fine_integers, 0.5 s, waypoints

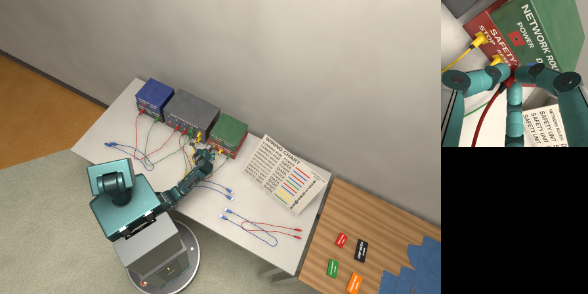R 222 -521 974, 35 -75 -57, -67 -62 41, 10, tips 0 -15 153, 8 5 150, -13 8 152. Base. Camera -364 -35 2449, 34 -33 -88, -58 -81 8
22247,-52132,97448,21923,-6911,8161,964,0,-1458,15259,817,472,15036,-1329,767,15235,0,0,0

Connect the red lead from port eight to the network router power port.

24491,-55498,93484,22059,-6577,8306,0,0,-1027,15056,857,479,15055,-869,512,15037,4,0,-4
